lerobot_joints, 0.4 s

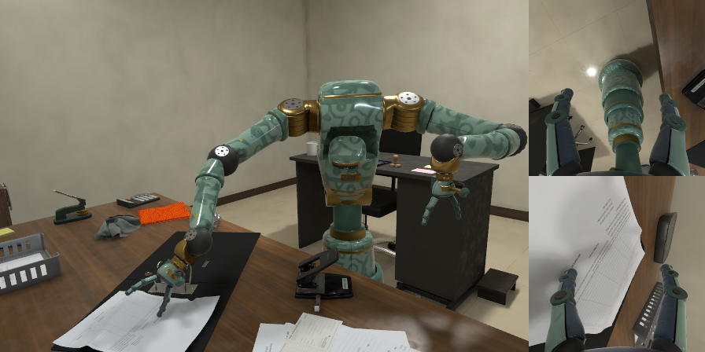R joints 65 52 -101 51 24 -38 106, 483 -506 800, 49 -61 -62, 39 -48 79, 83, tips 0 -47 98, 0 49 97. L joints 61 61 -67 127 -107 94 -7, 313 181 914, 0 0 -100, 34 -94 0, 83, tips 0 50 96, 0 -49 97. Torso joints 388. Camera 1182 -169 1241, -97 -8 -23, -7 100 -6
{"right_j1.pos": 64.5, "right_j2.pos": 52.5, "right_j3.pos": -100.8, "right_j4.pos": 51.1, "right_j5.pos": 23.7, "right_j6.pos": -38.0, "right_j7.pos": 105.7, "right_grip.pos": 100, "right_thumb_x.pos": 0.0, "right_thumb_y.pos": -47.3, "right_thumb_z.pos": 97.6, "right_index_x.pos": 0.0, "right_index_y.pos": 49.1, "right_index_z.pos": 97.0, "left_j1.pos": 60.6, "left_j2.pos": 60.6, "left_j3.pos": -67.0, "left_j4.pos": 127.2, "left_j5.pos": -106.7, "left_j6.pos": 94.0, "left_j7.pos": -7.3, "left_grip.pos": 100, "left_thumb_x.pos": 0.0, "left_thumb_y.pos": 49.7, "left_thumb_z.pos": 96.4, "left_index_x.pos": 0.0, "left_index_y.pos": -49.4, "left_index_z.pos": 96.7, "t1.pos": 388.1}

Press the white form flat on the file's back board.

{"right_j1.pos": 70.6, "right_j2.pos": 57.9, "right_j3.pos": -104.1, "right_j4.pos": 61.9, "right_j5.pos": 24.4, "right_j6.pos": -43.7, "right_j7.pos": 106.0, "right_grip.pos": 100, "right_thumb_x.pos": 0.0, "right_thumb_y.pos": -49.3, "right_thumb_z.pos": 96.1, "right_index_x.pos": 0.0, "right_index_y.pos": 49.0, "right_index_z.pos": 97.0, "left_j1.pos": 60.7, "left_j2.pos": 60.6, "left_j3.pos": -66.8, "left_j4.pos": 127.4, "left_j5.pos": -106.5, "left_j6.pos": 94.2, "left_j7.pos": -7.2, "left_grip.pos": 100, "left_thumb_x.pos": 0.0, "left_thumb_y.pos": 49.7, "left_thumb_z.pos": 96.4, "left_index_x.pos": 0.0, "left_index_y.pos": -49.4, "left_index_z.pos": 96.7, "t1.pos": 386.7}
